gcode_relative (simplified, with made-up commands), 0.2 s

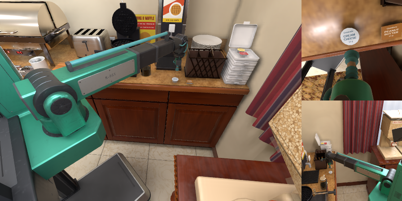R 746 62 956, 1 -1 -100, 73 -68 1, 40. Camera 65 -479 1474, 47 56 -68, 77 -64 0

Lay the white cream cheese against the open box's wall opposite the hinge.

G91 G1 X-1.7 Y2.3 Z-7.1 A0.0 B0.3 C0.0 S40.0
